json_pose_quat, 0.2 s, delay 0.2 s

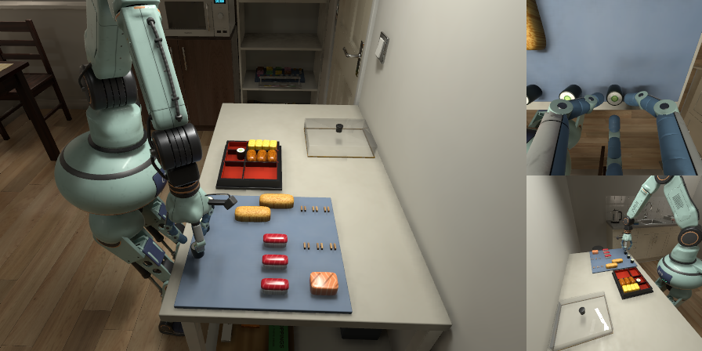R 252 -341 66, 0 0 -100, -50 -86 0, 35, tips 0 -26 147, 22 13 146, -22 13 147. Base. Camera 424 -834 641, -2 79 -62, 100 3 0
{"arm": {"position": [0.252, -0.341, 0.066], "rotation": [0.001, -0.965, 0.262, 0.002], "gripper": 0.035, "thumb": [0.000, -0.026, 0.147], "index": [0.022, 0.013, 0.146], "middle": [-0.022, 0.013, 0.147]}, "base": [0.000, 0.000, 0.000]}

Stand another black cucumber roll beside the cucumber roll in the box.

{"arm": {"position": [0.253, -0.341, 0.053]}}
